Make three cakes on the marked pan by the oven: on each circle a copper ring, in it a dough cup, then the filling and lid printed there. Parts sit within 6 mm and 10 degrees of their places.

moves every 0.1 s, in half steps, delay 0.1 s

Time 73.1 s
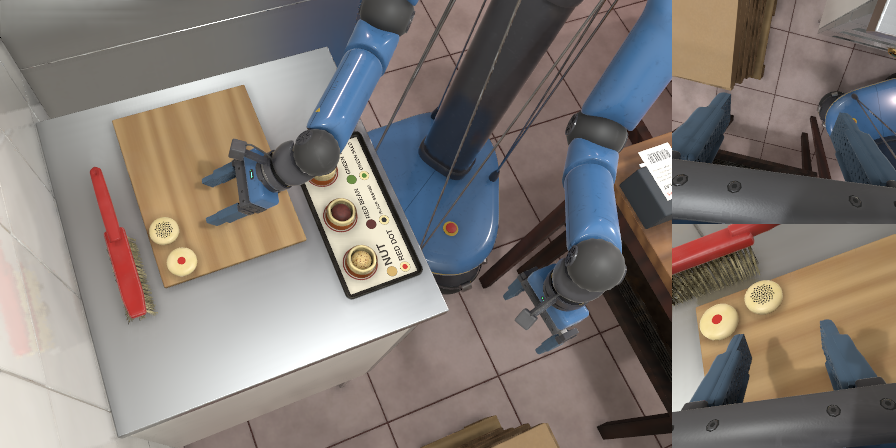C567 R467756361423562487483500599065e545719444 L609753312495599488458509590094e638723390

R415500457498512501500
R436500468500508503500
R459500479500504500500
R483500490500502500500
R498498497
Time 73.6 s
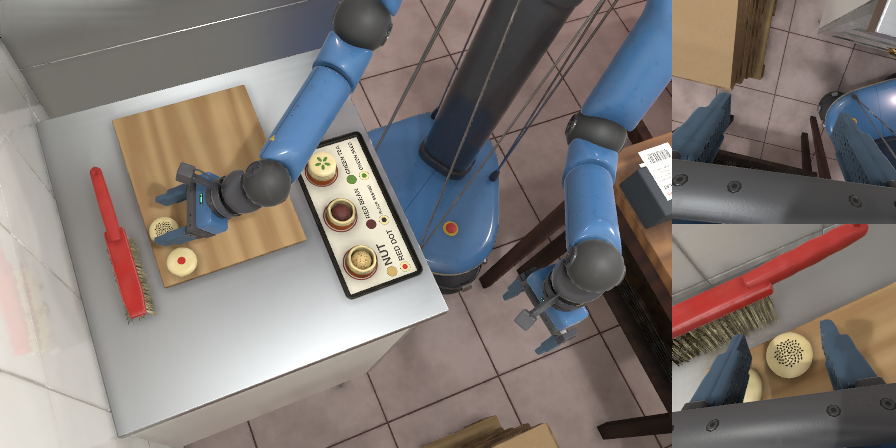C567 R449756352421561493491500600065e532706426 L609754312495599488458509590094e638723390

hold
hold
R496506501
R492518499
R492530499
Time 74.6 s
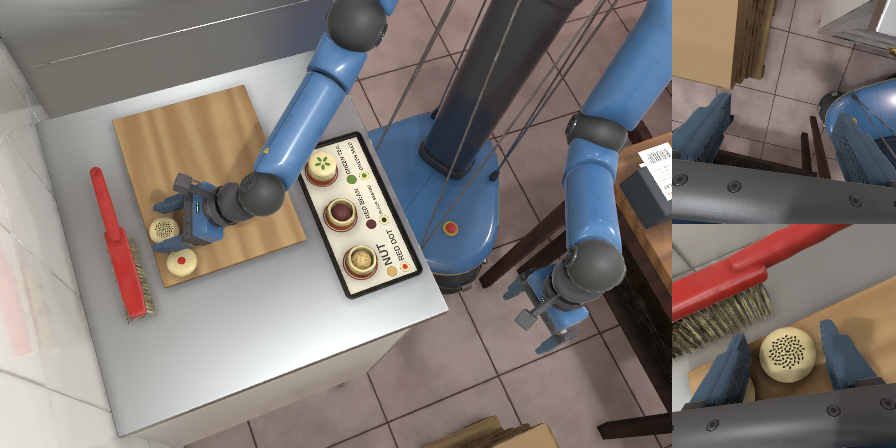C567 R447765352421561493491500600065e529701422 L609753312495599488458509590094e638723390

hold
R501500502500500500480
hold
hold
hold
hold
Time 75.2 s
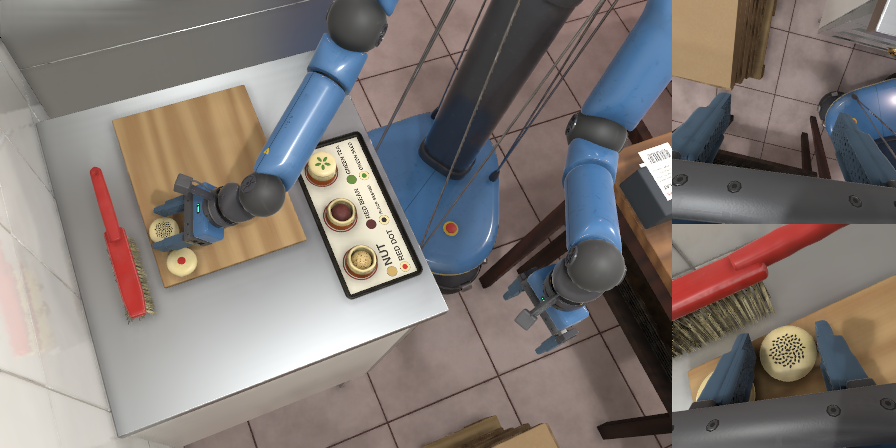C567 R447765352421561493491500600052e529701421 L609753312495599488458509590094e638723390

hold
hold
hold
hold
R504486502
R515474504
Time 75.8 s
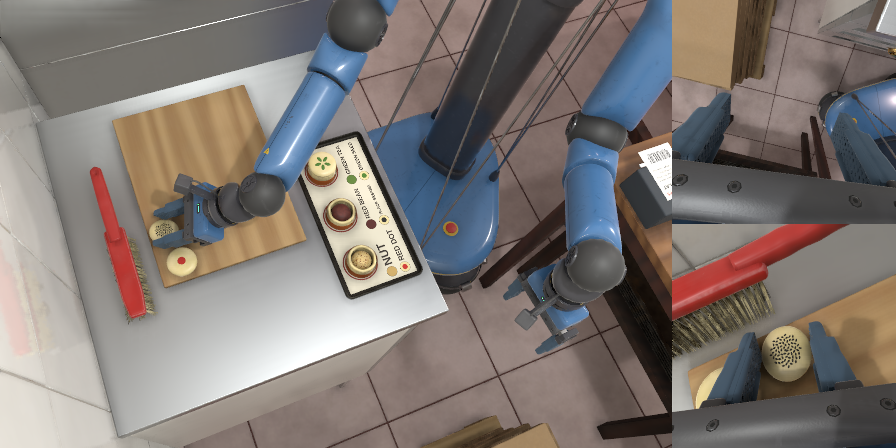C567 R447765352421561493491500600046e529701421 L609753312495599488458509590094e638723390

R545470506
R574470512
R592474516
R598480516
R600486517
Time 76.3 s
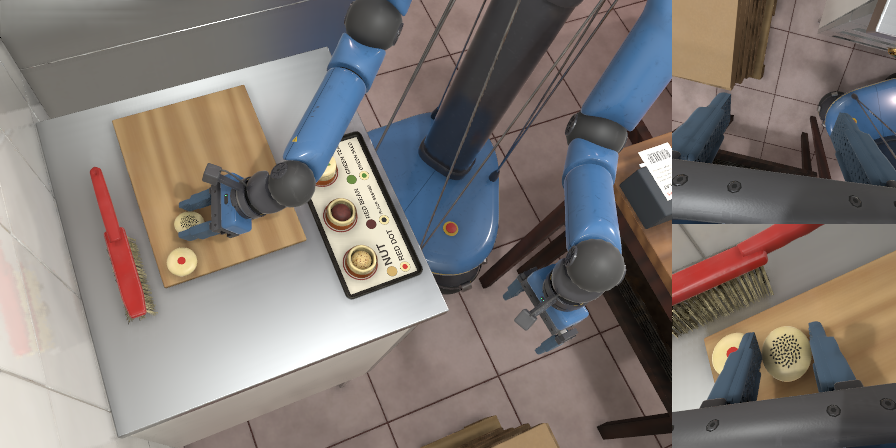C567 R462758354421561493491500600046e539711431 L609753312495599488458509590094e638723390

R602492516500500500500
R602494516
R600496517
R600496517
R602498516
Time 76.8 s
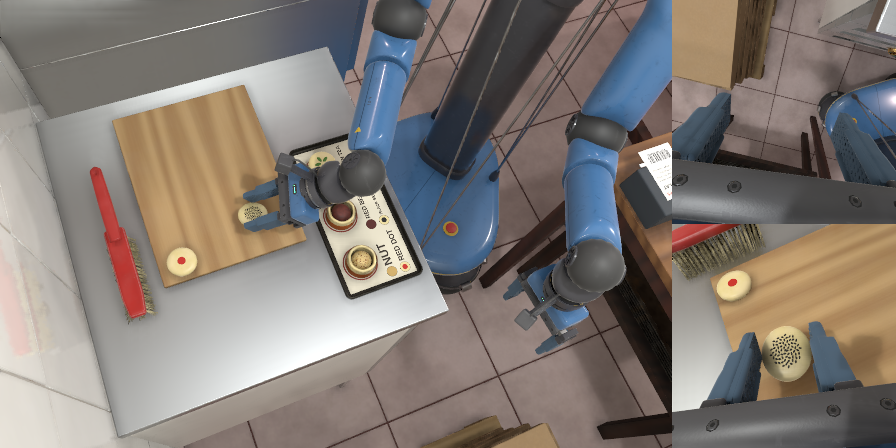C567 R490755358421561492491500600046e552719441 L609753312495599488458509590094e638723390

R602500516500500500500
R601502514
R596504515
R591504514
R567506509
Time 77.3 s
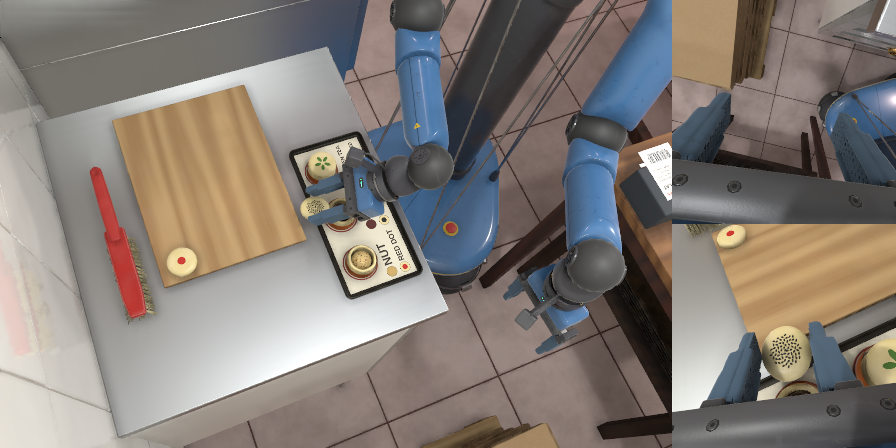C567 R518755363421561492490500600046e560721447 L609753312495599488458509590094e638723390

R542506506
R518504504500500500500
hold
R499500498
hold
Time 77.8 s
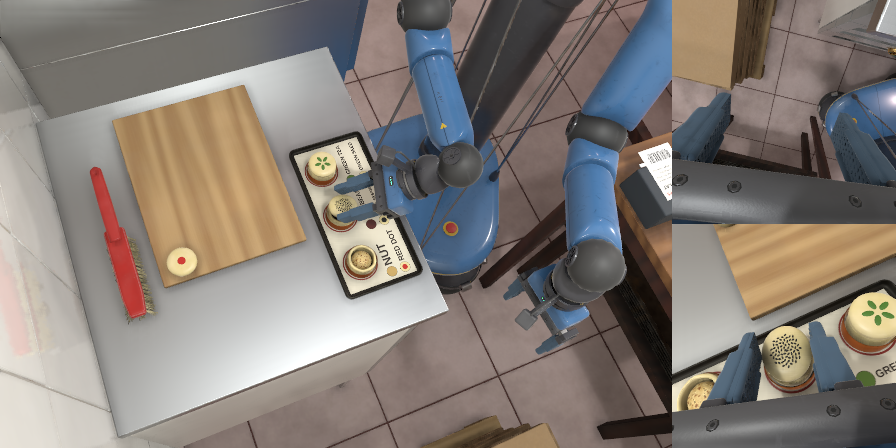C567 R528756365421561492490500600046e563722448 L609753312495599488458509590094e638723390

hold
R501504502
R501510502
R500514500
R500512500500500500519
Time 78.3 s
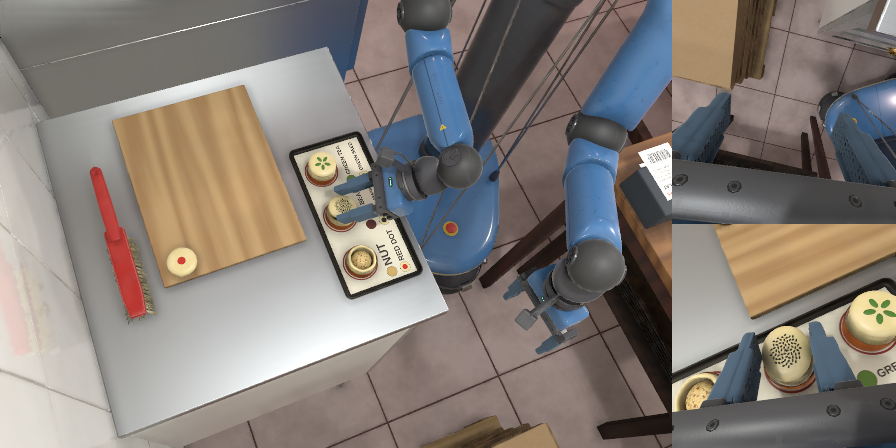C567 R528757364421561492490500600046e563722448 L609753312495599488458509590094e638723390

R500506500
hold
hold
hold
hold
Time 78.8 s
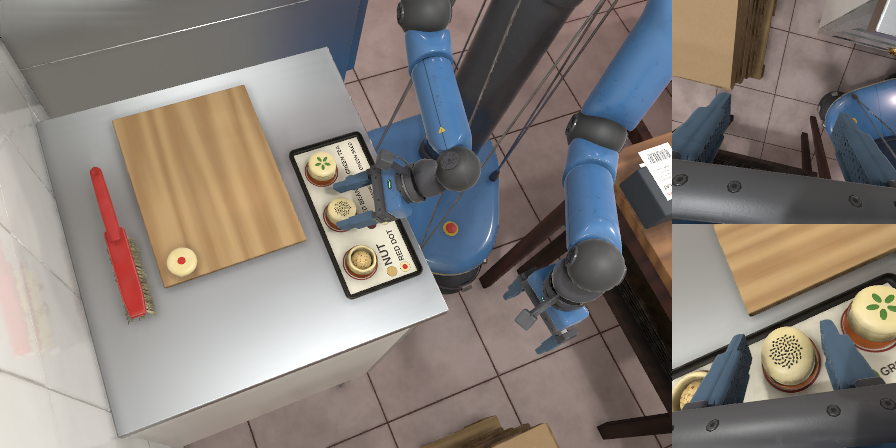C567 R528759364421561492490500600065e563722448 L609753312495599488458509590094e638723390

R500500500
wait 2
R497484500500498500500
R486468495500496500500
R457464483500488500500
R426468471500478500500
R406478466500472500500
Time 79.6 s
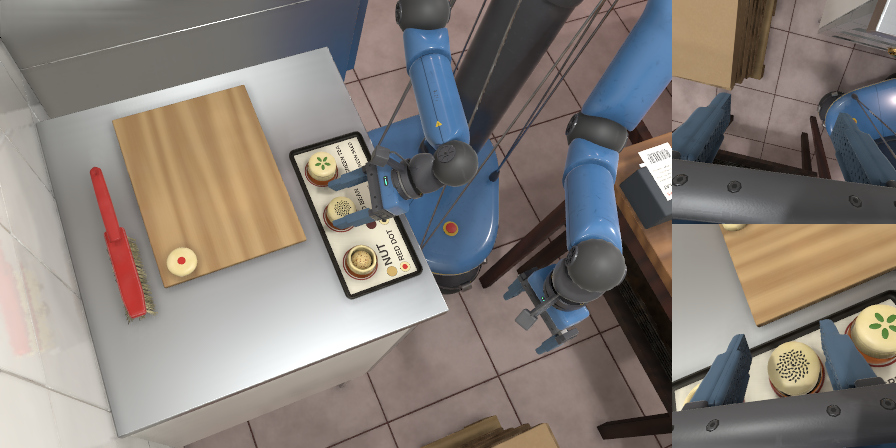C567 R524754362422561489486500599065e562722448 L609753312495599488458509590094e638723390

R399490463500470500500
R398498462500470503500
R398500462500470503500
R400504460498470501500
R400508460498468501500
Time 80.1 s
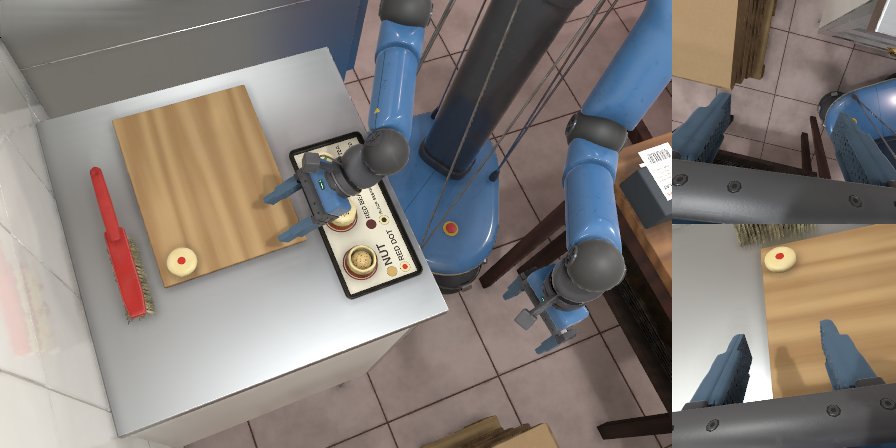C567 R496751352427561468460499592065e554722449 L609753312495599488458509590094e638723390

R400510460500468500500
R401512462500470500500
R404514462499472498500
R412514466499472498500
R434510475498478501500
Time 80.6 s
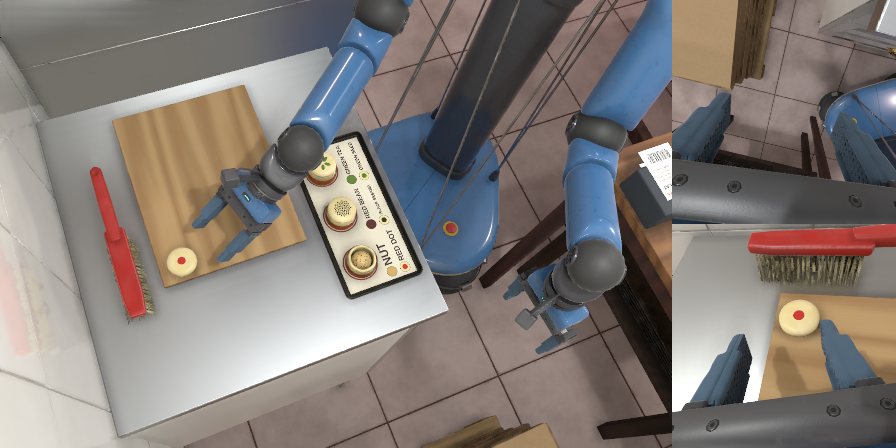C567 R469754341439561449436500577065e541718442 L609753312495599488458509590094e638723390

R458508484498488501500
R481504494500494500500
hold
hold
hold
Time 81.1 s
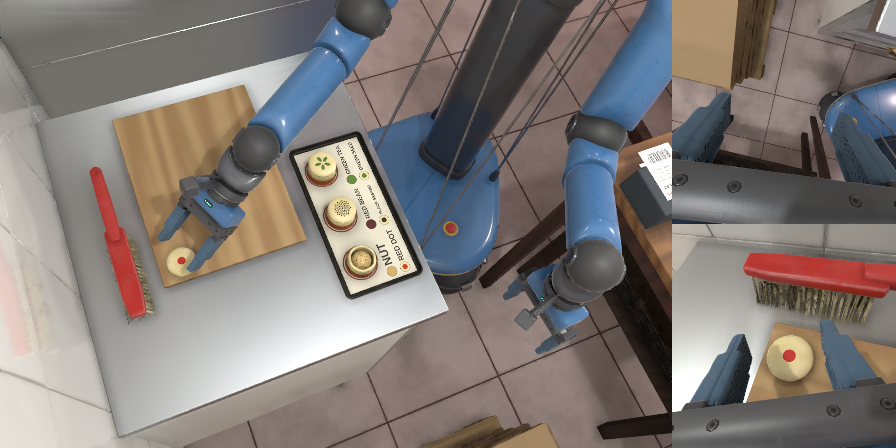C567 R458756337445560442427500569065e534714438 L609753312495599488458509590094e638723390

R498508497
R495518494
R495530494
R496538495
R498532497
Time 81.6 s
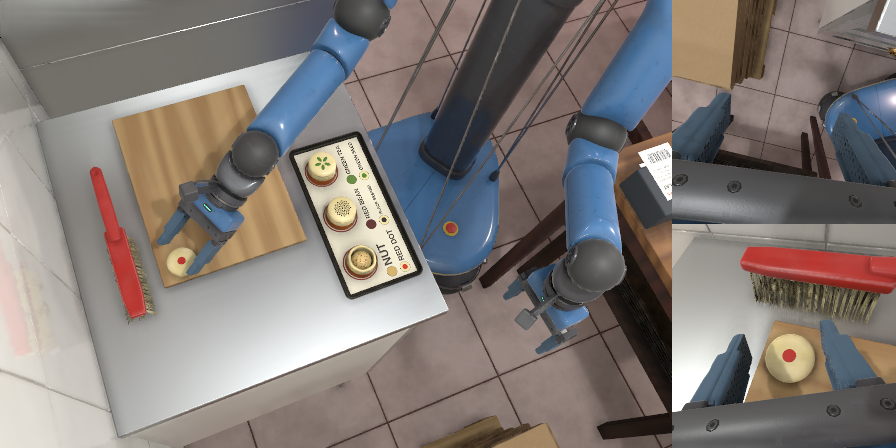C567 R458760336445560442427500569065e533713437 L609753312495599488458509590094e638723390

R500520500
R501508502
hold
hold
R500500500500500500480
hold
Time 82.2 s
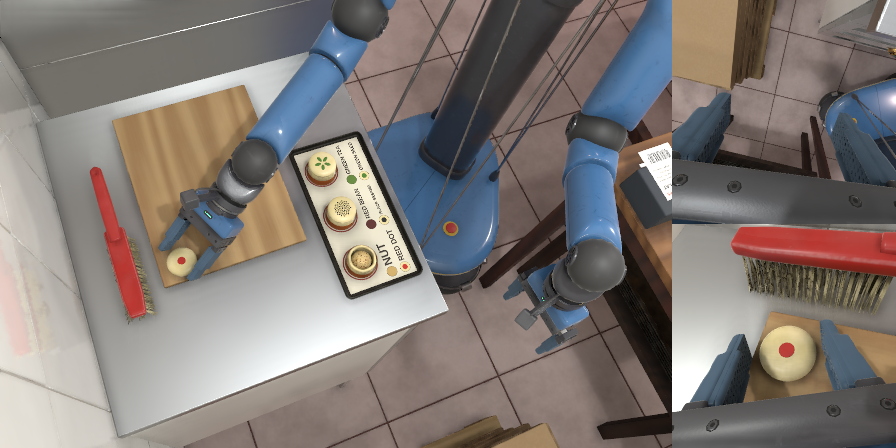C567 R457765336445560442428500569065e532712436 L609753312495599488458509590094e638723390

hold
R500498500
hold
hold
hold
hold
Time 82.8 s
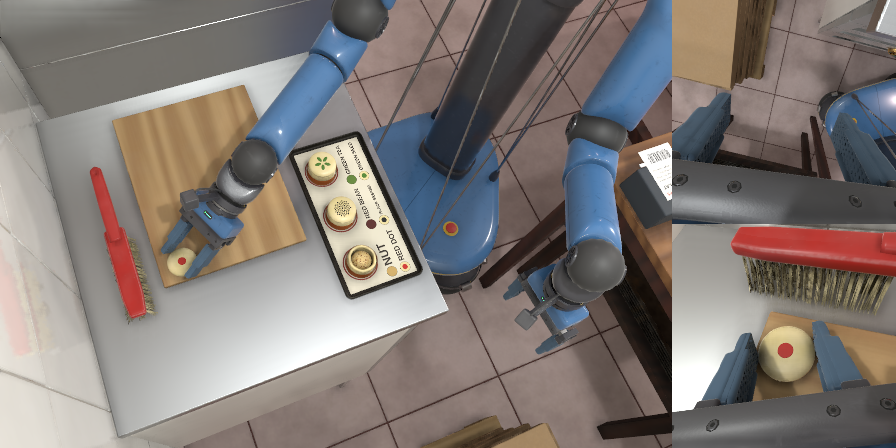C567 R457765336445560442428500569051e532712436 L609753312495599488458509590094e638723390

hold
hold
hold
hold
R506486501
R516474501
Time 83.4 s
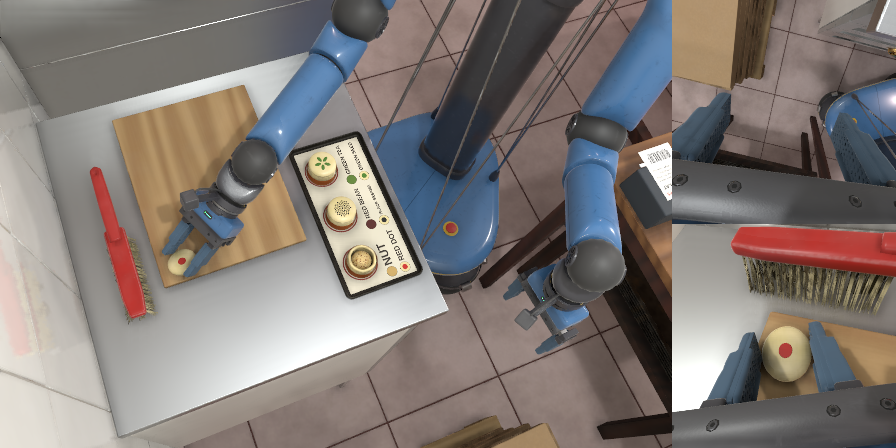C567 R457765336445560442428500569046e532712436 L609753312495599488458509590094e638723390

R544470502
R574470505
R592474506
R599482505
R601488504500498500500
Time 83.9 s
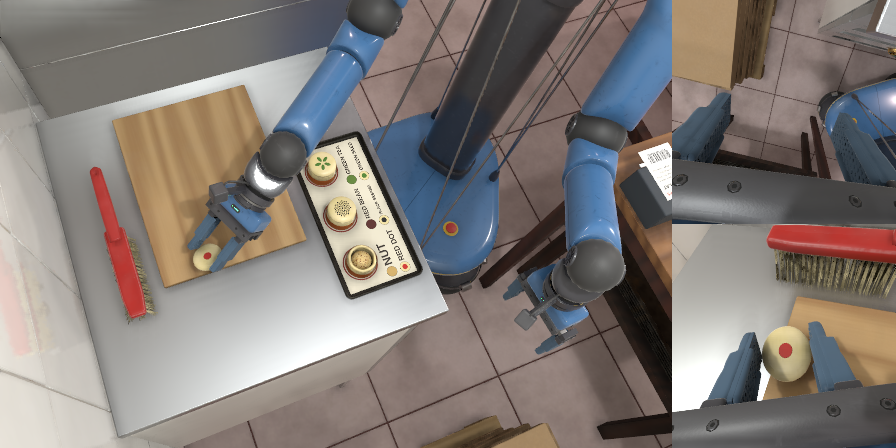C567 R472757337445560442427500569045e541717442 L609753312495599488458509590094e638723390

R600490502
R601494504
R601496504
R601496504500498500500
R601498504
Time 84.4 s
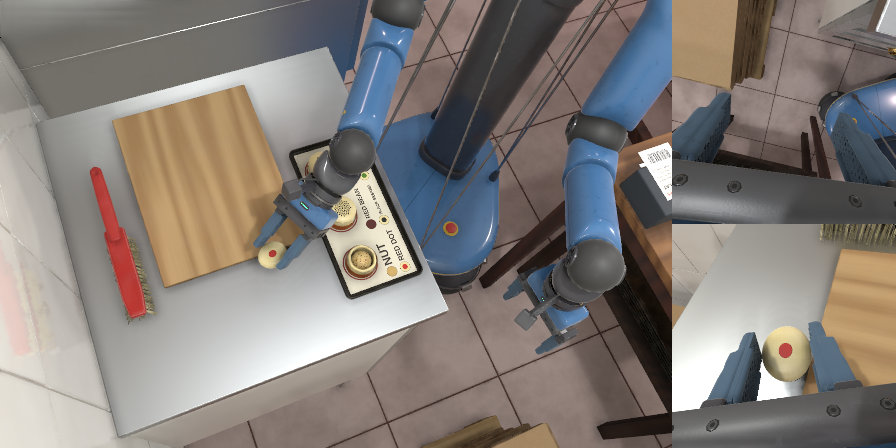C567 R500755338445560442427500568045e552722450 L609753312495599488458509590094e638723390

R601500504
R601500504
R596504505
R588504504500498500500
R564504502
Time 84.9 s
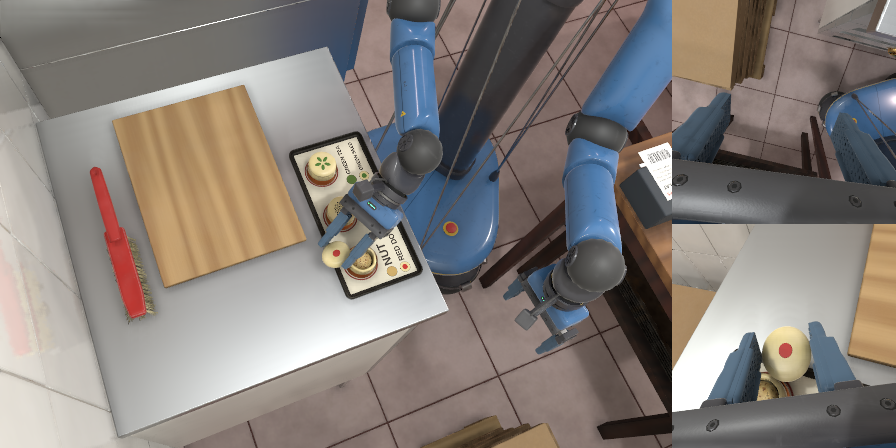C567 R528755339446560441426500568045e559724454 L609753312495599488458509590094e638723390

R540506500
R520504500
hold
hold
hold
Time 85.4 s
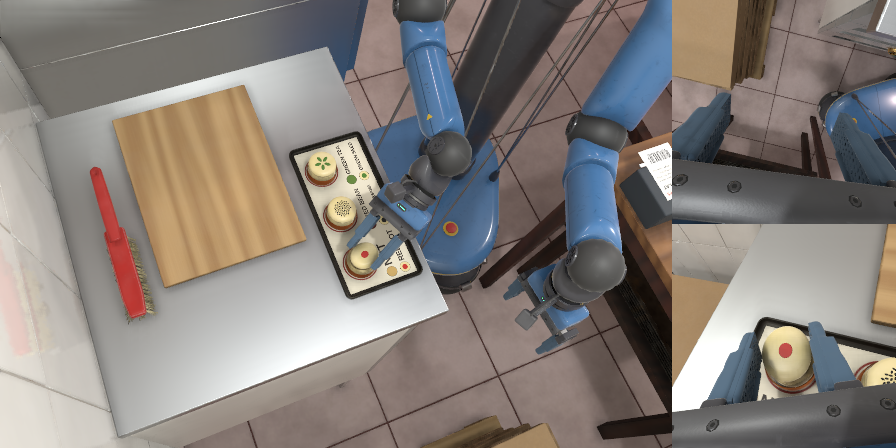C567 R538756340446560441426500567045e562724454 L609753312495599488458509590094e638723390

R498500501
R500506500
R500512500
R500512500
R500512500500500500519
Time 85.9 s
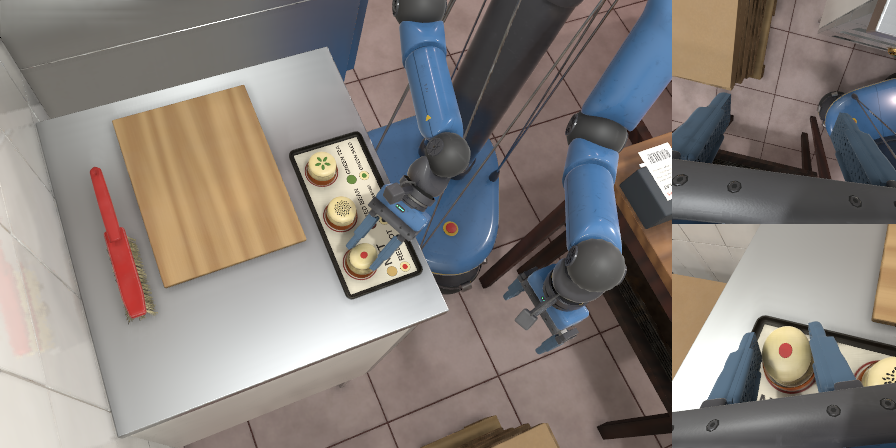C567 R538758340446560441426500567045e562724454 L609753312495599488458509590094e638723390

hold
hold
hold
hold
hold
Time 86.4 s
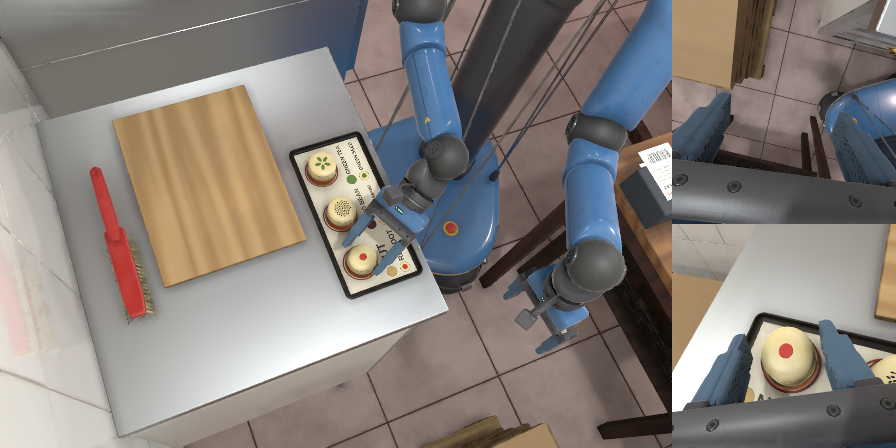C567 R538759340446560441426500567064e562724454 L609753312495599488458509590094e638723390

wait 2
R500486500
R500470503499500498529
R501446512
R502426523500500500500
R505416536
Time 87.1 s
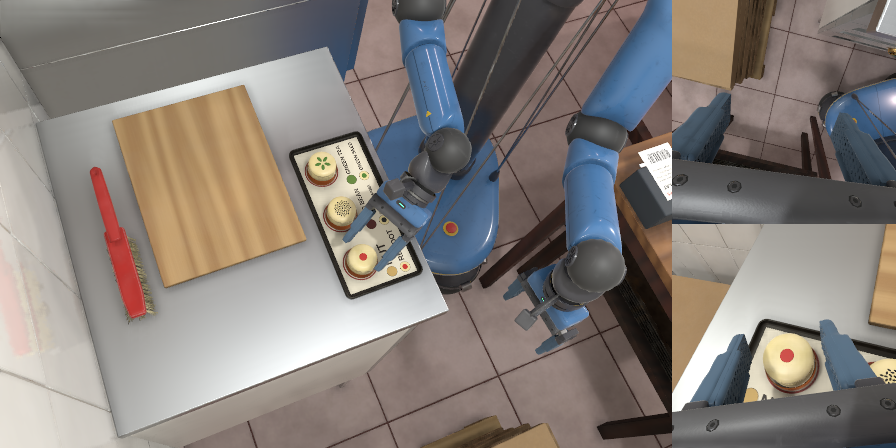C567 R538752341447560441426501567065e561724455 L609754312495599488458509590094e638723390

R507418545
R507424552
R505434554
R505456544
R504476529
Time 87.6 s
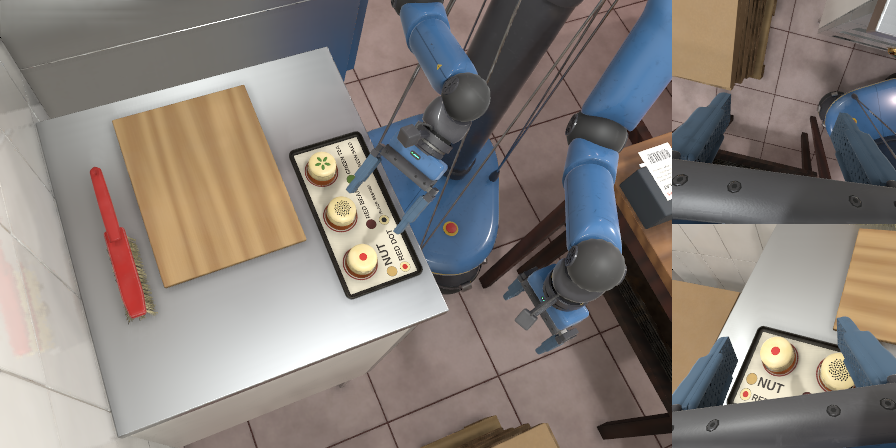C567 R540731353447560440426501567093e561725462 L609753312495599488458509590094e638723390

R501490514
hold
R499500498
hold
hold
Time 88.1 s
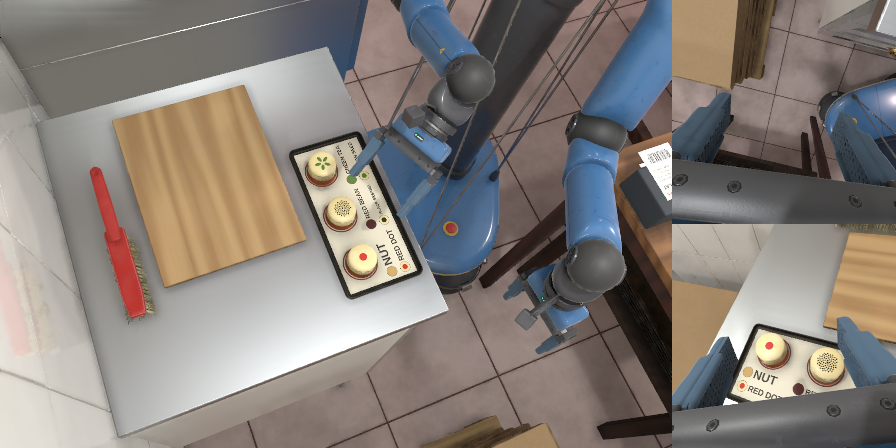C567 R540728357447560441426500567093e561726464 L609753312495599488458509590094e638723390

hold
hold
hold
hold
hold
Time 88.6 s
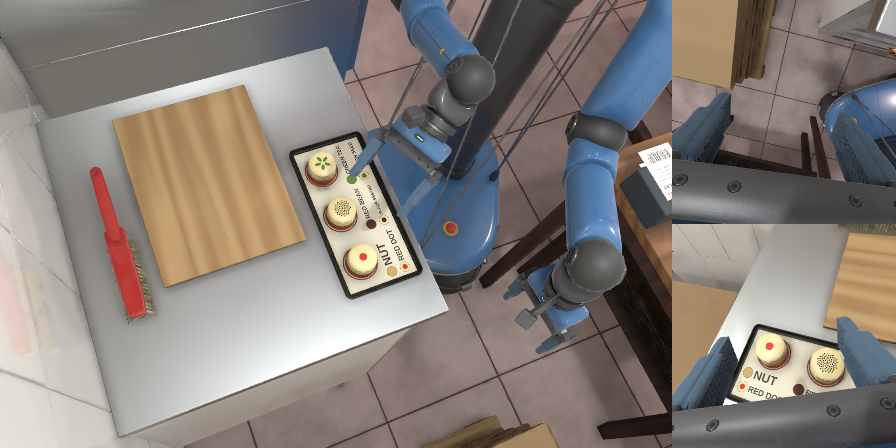C567 R540728357447560441426500567093e561726464 L609753312495599488458509590094e638723390

hold
hold
hold
hold
hold
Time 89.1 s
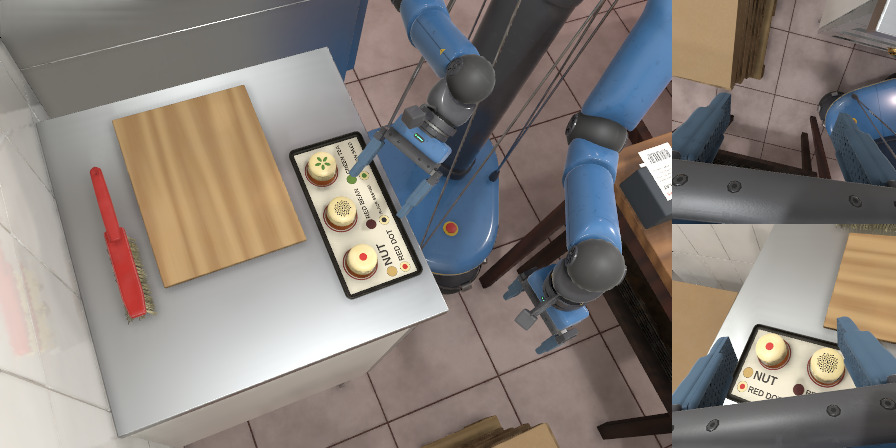C567 R540728357447560441426500567093e561726464 L609753312495599488458509590094e638723390

done
